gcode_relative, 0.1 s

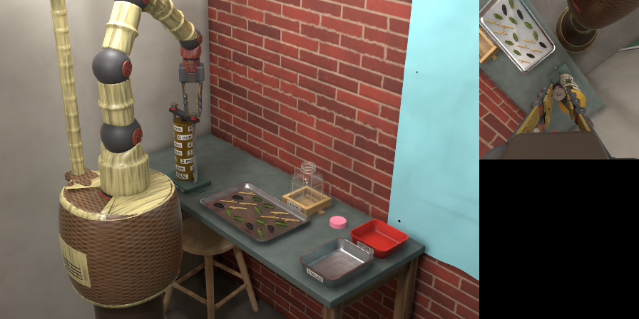R 465 182 1093, 0 0 -100, -78 63 0, 28. Base. Camera -989 -1632 2046, 61 65 -45, 73 -68 0

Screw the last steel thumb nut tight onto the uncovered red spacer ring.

G91 G1 X0.1 Y0.5 Z-0.6 A0.1 B-0.1 C-3.1 S21.7
